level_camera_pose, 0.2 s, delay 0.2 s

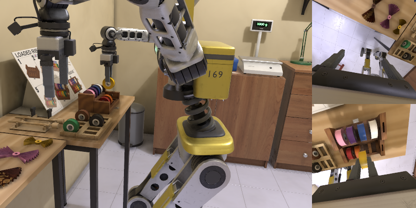R -205 317 1294, 0 100 0, 13 0 99, 20. L -232 189 671, 0 100 0, -4 0 100, 110. Base. Camera 458, 2 31 95, 100 -6 0
R449579573500600500513500599020 L442547418500600500496500600110 B500500500

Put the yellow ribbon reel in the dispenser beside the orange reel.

R449583576500600500513500599000
